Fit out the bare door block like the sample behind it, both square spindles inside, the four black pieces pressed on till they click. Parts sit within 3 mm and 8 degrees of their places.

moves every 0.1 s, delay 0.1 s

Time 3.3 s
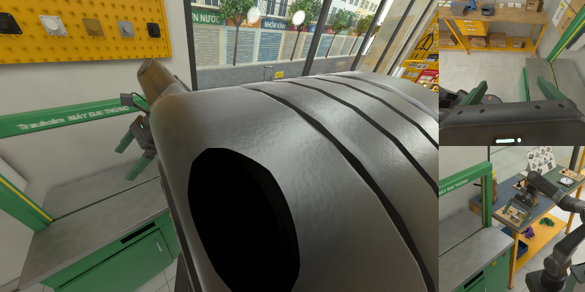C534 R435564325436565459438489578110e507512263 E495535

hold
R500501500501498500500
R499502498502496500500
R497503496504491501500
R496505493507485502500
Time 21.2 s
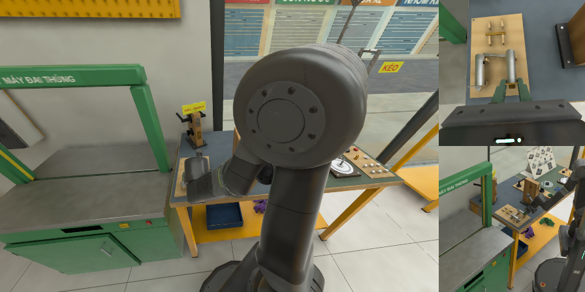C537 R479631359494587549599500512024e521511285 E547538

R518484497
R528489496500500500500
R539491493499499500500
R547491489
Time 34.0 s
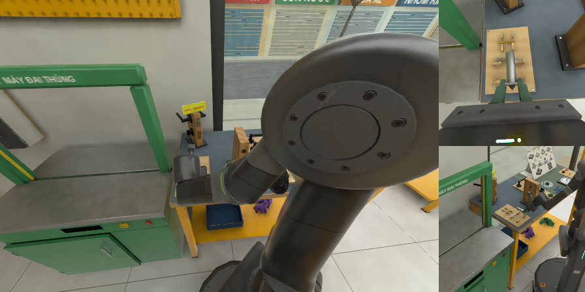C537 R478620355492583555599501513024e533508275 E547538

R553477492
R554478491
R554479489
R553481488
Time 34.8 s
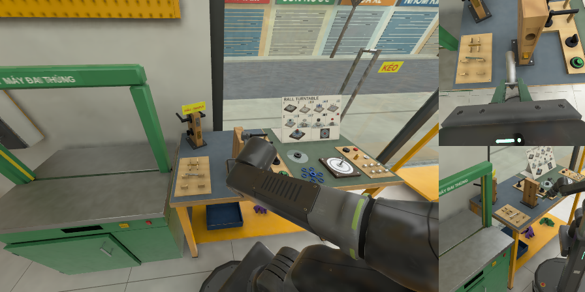C537 R521602348491583555599502513024e561513240 E547538

R520490508
R511494507501501499500
R505497504
R502499502
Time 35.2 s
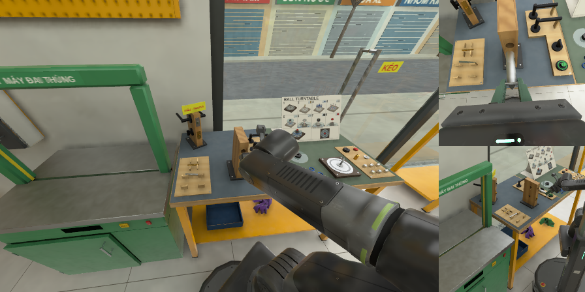C537 R529599351493582557599500512024e559514238 E547538

hold
hold
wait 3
R499500500
hold
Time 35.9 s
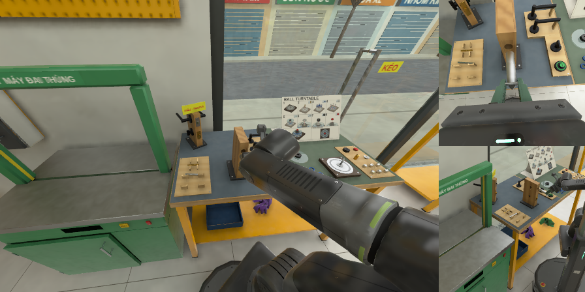C537 R529599351493582557599500511024e559513238 E547538

hold
R500500501
hold
hold
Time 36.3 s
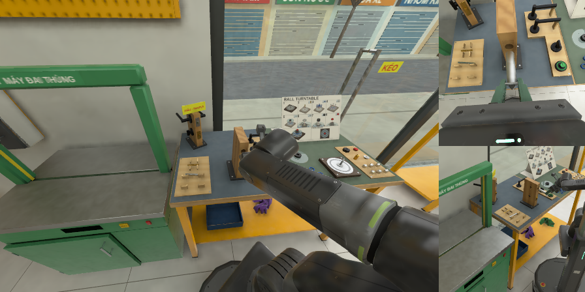C537 R529599351493582557599500511024e559513238 E547538

R500499503501500500500
R500499506
R499500512501500500500
R498500517
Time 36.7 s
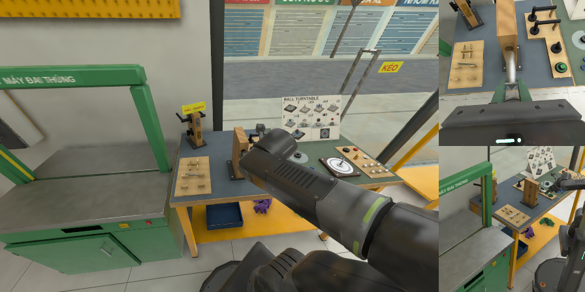C537 R528599354493581558599500512024e557512241 E547538

R498499522
R498499525
R497500527
R497500527
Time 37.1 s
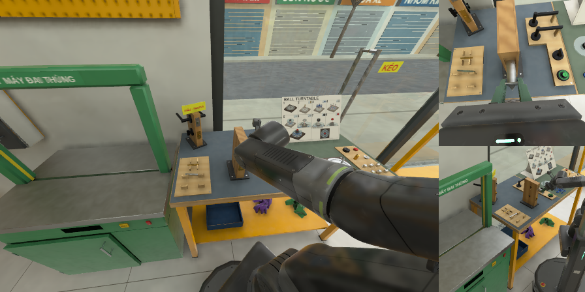C537 R527599364493581558599500511024e550509251 E547538

R498499521
R500499513
R500499506
R500500501501500500510
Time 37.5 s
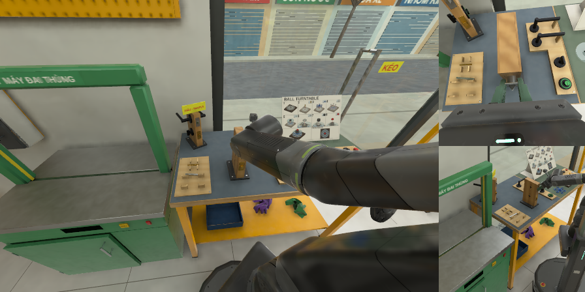C537 R527599371493581558599500511024e547508257 E547538

R501499499501500500509
R501499499
hold
hold
